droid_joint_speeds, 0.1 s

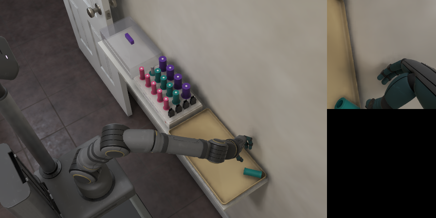R joints 48 25 13 87 40 35 -97, 549 -271 118, 26 -32 -91, 90 43 10, 42, tips 12 12 105, 18 66 106, 4 67 106. Torso joints 478. Base. Camera 12 -651 1347, 28 48 -83, 83 -56 -4

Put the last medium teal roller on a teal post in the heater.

[0.28, 0.40, 0.23, -0.09, 0.13, 0.07, -0.92, 0.48, 0.000, 0.000, 0.000, 0.000, 0.000, 0.000, 0.000, 0.000, 0.000, 0.000, 0.000, 0.000, 0.00]
